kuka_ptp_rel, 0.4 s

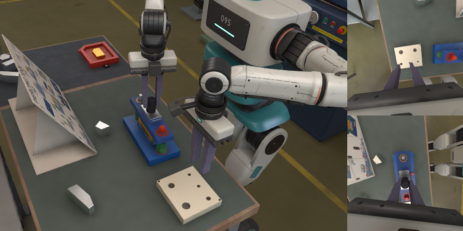R joints 133 -7 -130 84 -34 63 168, 430 43 1006, 0 0 -100, -95 31 0, 26. L joints 122 60 -116 104 -75 88 41, 440 320 1009, 0 0 -100, 0 -100 0, 33. Torso joints 364. Base. Camera 830 757 1634, -43 -64 -64, -85 52 7

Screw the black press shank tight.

R: PTP_REL {A1 -0.05, A2 -0.09, A3 0.02, A4 -0.17, A5 0.04, A6 0.13, A7 0.09}
R: GRIP(66.1)
